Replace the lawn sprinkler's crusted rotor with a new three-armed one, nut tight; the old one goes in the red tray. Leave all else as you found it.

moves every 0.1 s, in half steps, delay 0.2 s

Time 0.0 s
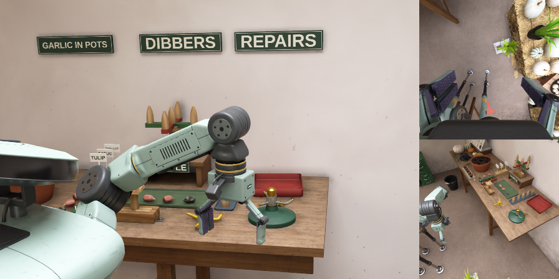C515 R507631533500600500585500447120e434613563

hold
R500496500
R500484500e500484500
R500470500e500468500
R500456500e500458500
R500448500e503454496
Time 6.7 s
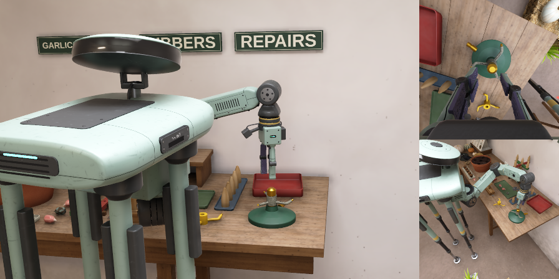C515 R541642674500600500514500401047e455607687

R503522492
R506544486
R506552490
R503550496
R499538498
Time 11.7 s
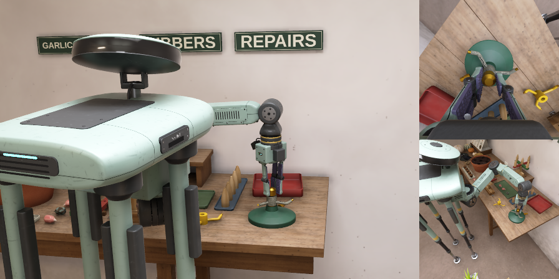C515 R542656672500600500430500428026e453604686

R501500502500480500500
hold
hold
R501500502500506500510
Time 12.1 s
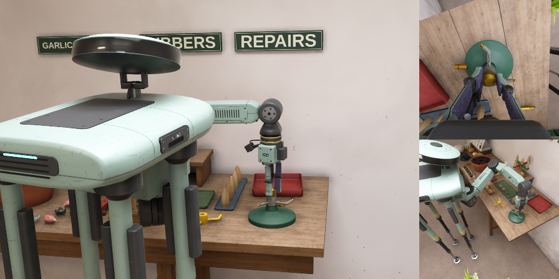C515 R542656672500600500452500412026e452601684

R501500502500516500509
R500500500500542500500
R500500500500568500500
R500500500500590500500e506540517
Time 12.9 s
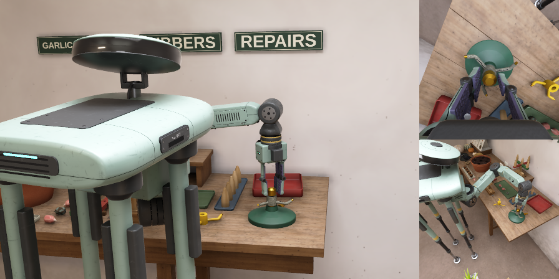C515 R542656672500600500401500484035e454611688

R500500500500612500500e501506502
R500500500502608499500e496494497
R500500500500610500500
R500500500500610500500e500500500
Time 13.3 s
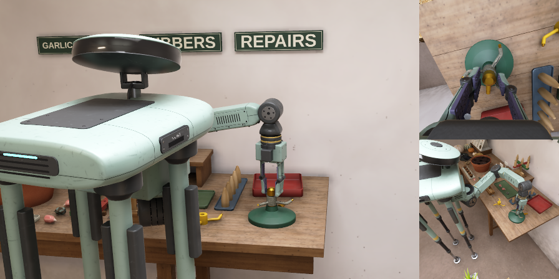C515 R542656672500600500421500562035e455613689

R500500500500608500500e497496499
R499500498500608500500e501504502
R500500500500610500500e500498500
R500502500500610500500e500498500
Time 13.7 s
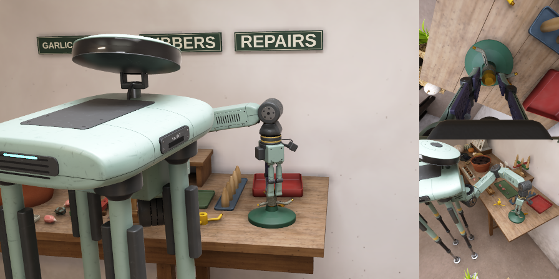C515 R542655672500600500493500600035e455613689

R500500500500610500500e495494498
R500500500500608500500
R500500500500610500500e502498499
R500500500500610500500
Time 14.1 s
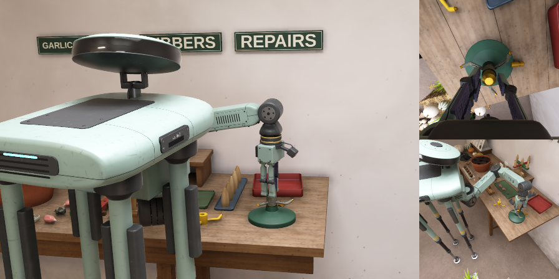C515 R542656672500600500569500572035e455613689

R500500500500608500500e500500500
R500500500500608500500e499496498
R500500500500610500500e496492497
R500500500500610500500e497496499
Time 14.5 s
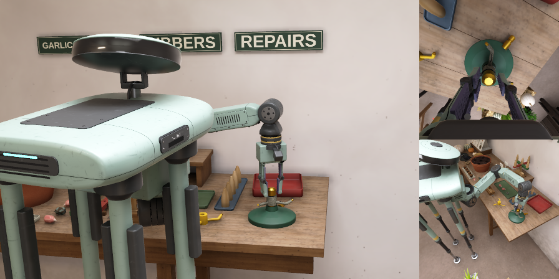C515 R542656672500600500600500497035e455613689

R500500500500610500500e501506502
R500500500500610500500e500500500
R500500500500608500500
R500500500500610500500
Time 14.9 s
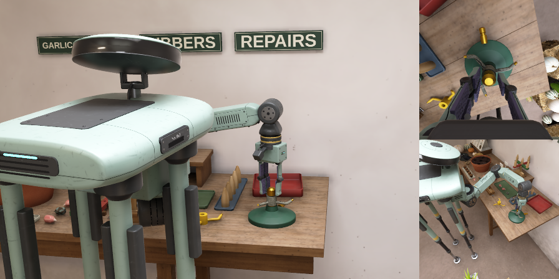C515 R542656672500600500565500424035e455613689

R500500500500604500500
R500500500500564500500
hold
hold
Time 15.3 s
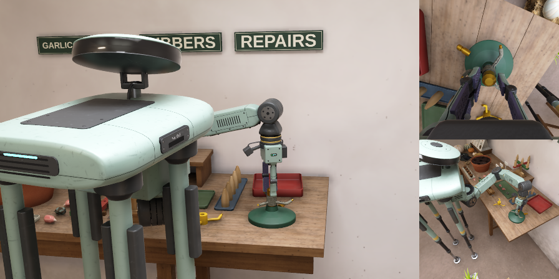C515 R542656672500600499502499400035e456619691

hold
R500500500500494500465
R500500500500484500500
R500500500500460500500e493478495
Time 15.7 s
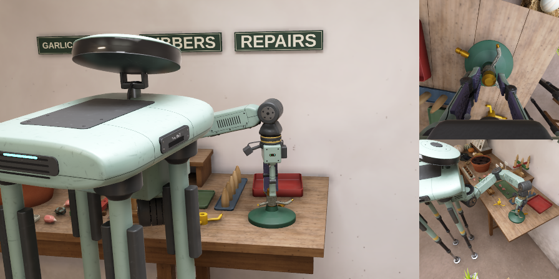C515 R542656672500600500502500400035e456619691

R500500500500434500500
R500500500500410500500
R500498500500396500500
R500498500500390500500
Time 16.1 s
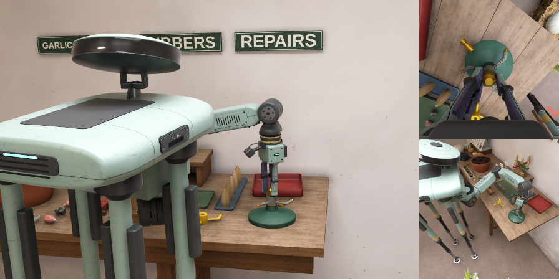C515 R542656672500600500546500411026e455614689

R500496500500390500500
R500496500500392500500
R500496500500390500500e498480492
R500496500500388500500e502488495
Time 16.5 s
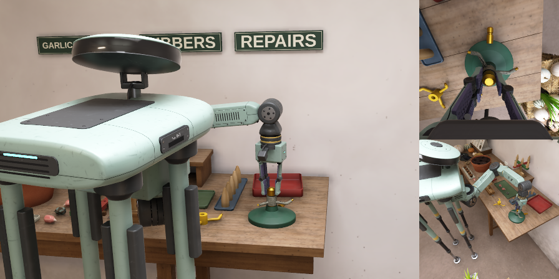C515 R542656672500600500597500474026e453605686

R502494499500392500500e502498499
R502494499500392500500e501494497
R502494499500390500500e501502502
R502494499500390500500
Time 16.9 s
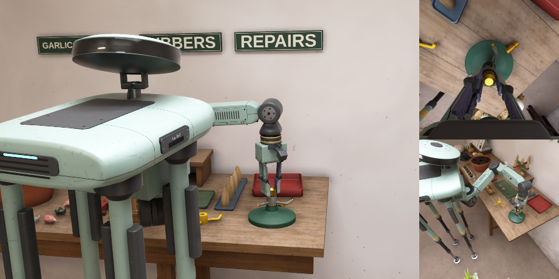C515 R541656672500600500584500555026e453604686

R502494499499388498500e500500500
R502494499499390498500e501506502
R502494499500392500500e502506504
R502494499502390499500e500498500
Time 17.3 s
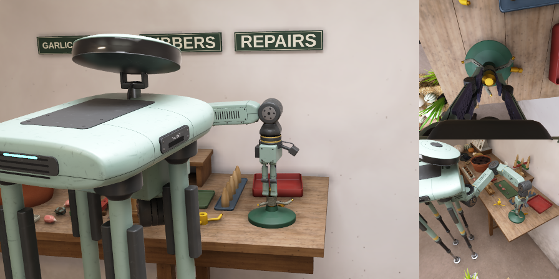C515 R541655672500600500516500599026e453604686

R502494499502392499500e500500500
R502494499500390500500e499496498
R503494501500392500500e500498500
R503494501502392499500e499494498
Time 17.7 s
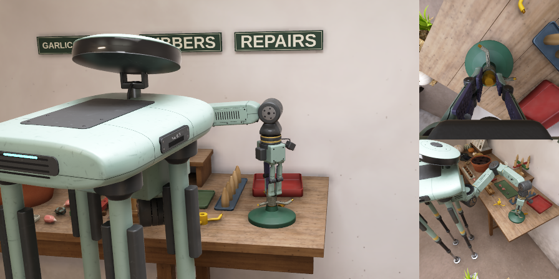C515 R541655672500600499437500578026e453605686

R503494501502390499500e502498499
R503494501502392499500e501494497
R503494501500388500500e499496498
R503494501500390500500e501492497
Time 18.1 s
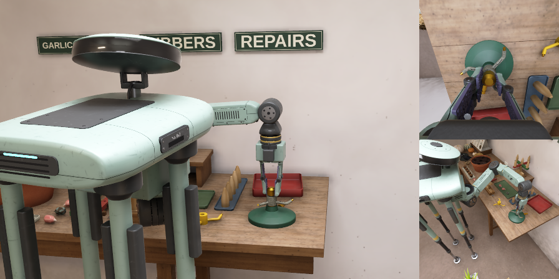C515 R541655672500600499400500506026e452604686

R501494502501392502500e506498499
R501494502501392502500
R501494502501400502500e498468486
R500494500500438500500
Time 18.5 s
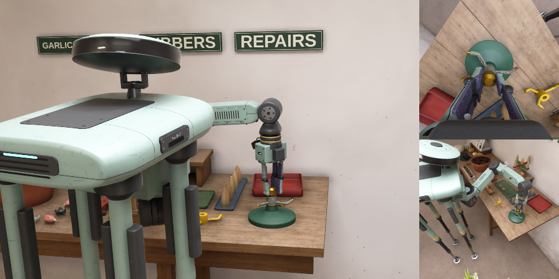C515 R542655672500600500429500430026e452602685

R500494500500478500500
hold
hold
R500494500500506500510
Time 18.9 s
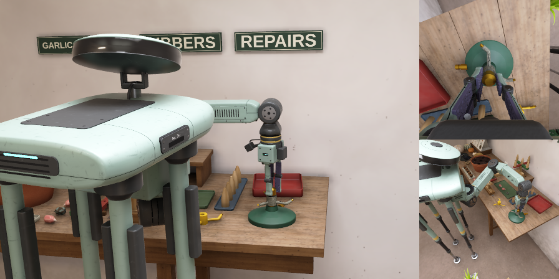C515 R542655672500600500451500413026e452600684

R500494500500516500509
R500496500500542500500
R500502500501568502500
R500504500501590502500
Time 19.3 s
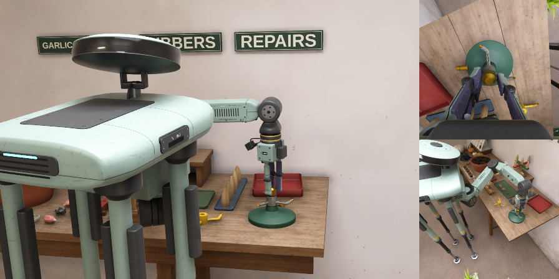C515 R542654672501600500438500422035e452601684

R500502500500604500500
R500502500500608500500e513548518
R500502500500606500500
R500502500500608500500e505520506
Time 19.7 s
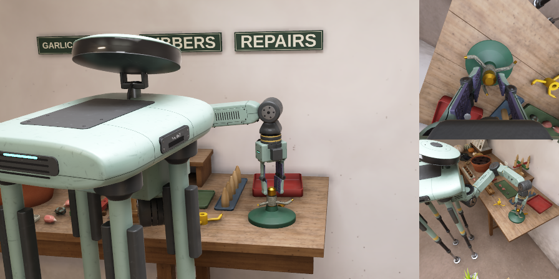C515 R542655672500600500401500485035e454610688

R500502500500610500500e503504501
R500500500500608500500e499494498
R500500500500612500500e499494498
R500500500500608500500
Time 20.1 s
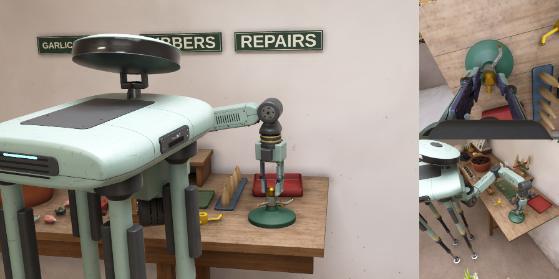C515 R542655672500600500423501564035e454612689

R500500500500608500500e498502501
R500502500500608500500
R500500500500608500500e497496499
R500500500500610500500
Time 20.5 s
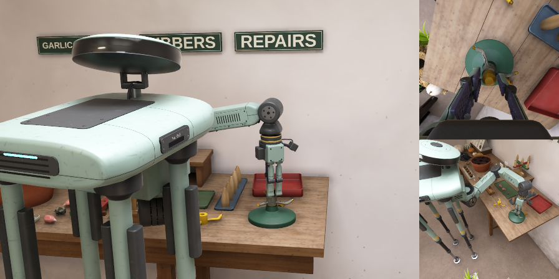C515 R542655672500600500484500599035e455613689

R498498501502610499500e496492497
R500500500500608500500e499496498
R500500500500612500500e499496498
R502500499500612500500e500500500
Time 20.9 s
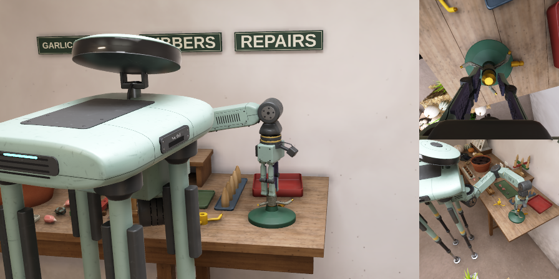C515 R541655672500600500570500571035e455613689

R500500500500608500500e499494498
R500500500500608500500e500498500
R500500500500610500500e499506503
R500500500500610500500e500500500
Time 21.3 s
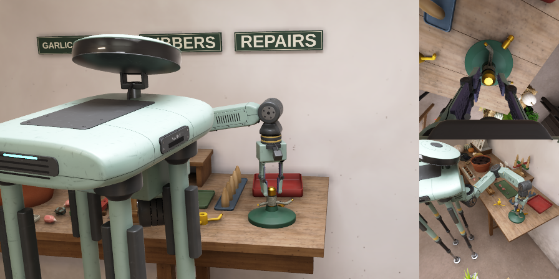C515 R542655672500600500600500495035e455612689

R500500500500610500500
R500500500500608500500e500498500
R500500500500612500500e500498500
R500500500500610500500
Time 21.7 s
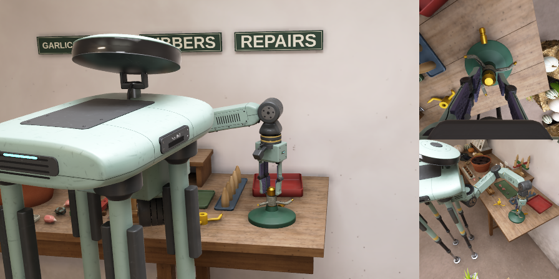C515 R542655672500600500564500423035e455613689

R500502500500600500500
R500500500500562500500
R499500498500522500500
hold
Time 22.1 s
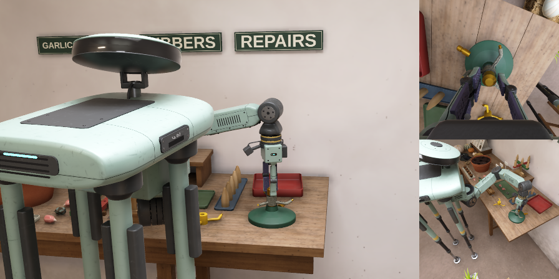C515 R542655672500600499500499400035e456618690

hold
R501500502500492500465
R500498500500484500500
R500500500500460500500
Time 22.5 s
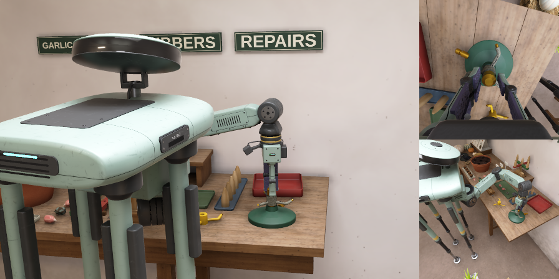C515 R542655672500600500500500400034e456618690

R500500500500432500500
R500500500500410500500
R500498500500396500500
R500498500500392500500e490452483
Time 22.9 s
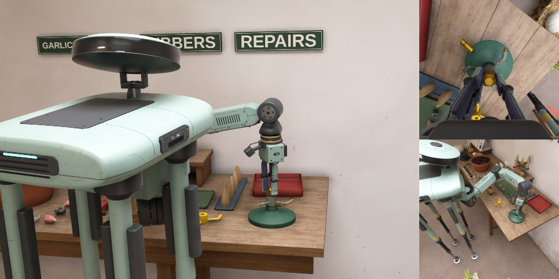C515 R542655672500600500546499411026e455614689

R500498500500392500500
R500496500501392502500e498464486
R500496500500392500500e500488496
R500496500500390500500e501492497
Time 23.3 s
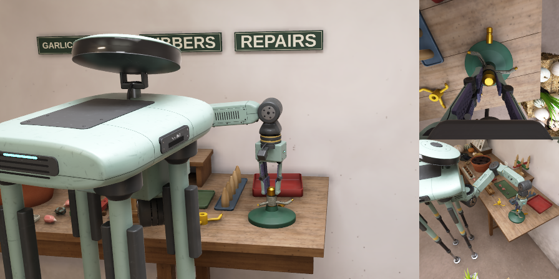C515 R542655672500600500597500474026e453605686

R502496499500390500500e506498499
R501496497500390500500e501496497
R502496499500392500500e502498499
R502496499498392501500e502496499
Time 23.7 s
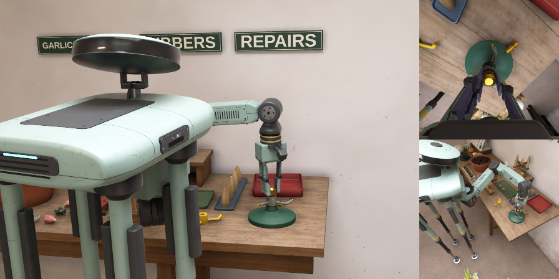C515 R541655672500600500584500555026e452604686

R502496499500390500500e503500501
R502496499500390500500e506508504
R502496499499392498500e501504502
R502496499499390498500e500500500
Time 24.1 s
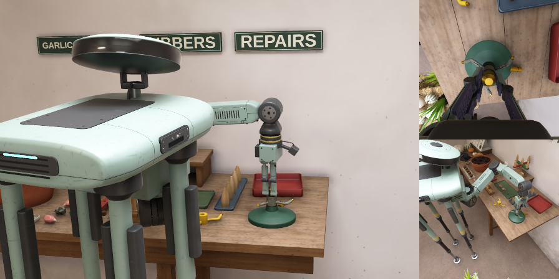C515 R541655672500600500516500599026e453604686

R502496499499392498500e499496498
R502496499499392498500e500500500
R502496499499388498500e497498499
R503496501499392498500e500500500
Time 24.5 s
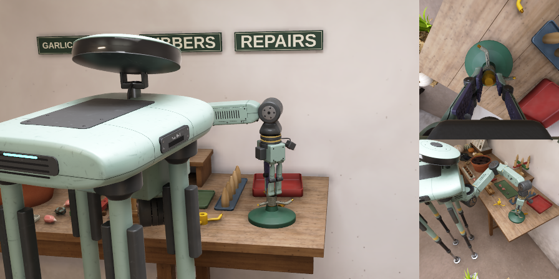C515 R541655672500600500437500578026e453604686

R503496501499392498500e499498498
R503496501502390499500e500500500
R503496501502388499500e500498500
R503496501501392497500e499508503
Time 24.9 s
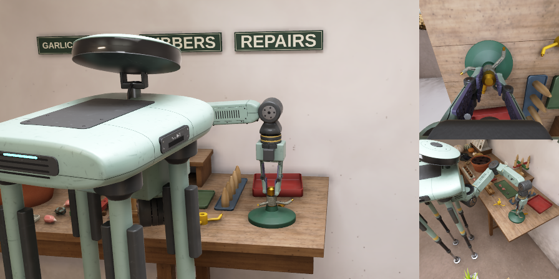C515 R541655672499600500400499506026e453604686

R503496501502390499500e499496498
R501496502502390499500
R501496502502396499500e494472487
R501496502502436499500
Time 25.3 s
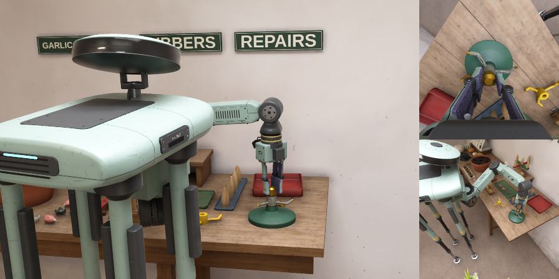C515 R542655672500600500428499430026e453602685

hold
R501496502502496499500
hold
hold
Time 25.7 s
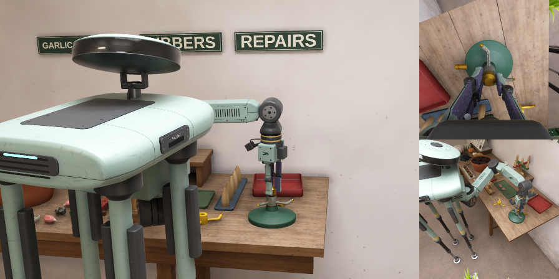C515 R542655672500600499451499413026e452600684

R501496502502506499510
R501496502502516499509
R500496500500542500500e503522510
R500500500500570500500
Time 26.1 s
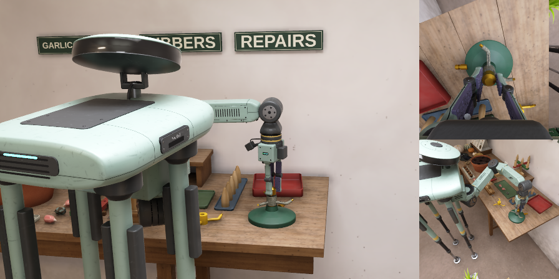C515 R542654672500600500447500415032e452600684

R500502500500590500500
R500502500500604500500
R500502500500610500500
R500504500500608500500
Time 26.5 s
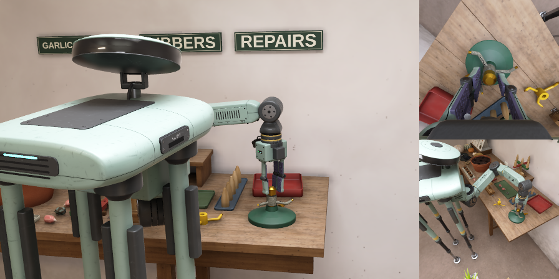C515 R542654672500600500406500465035e454608687

R499502498500610500500e503514505
R500502500500610500500
R500500500500608500500e497496499
R500500500500608500500
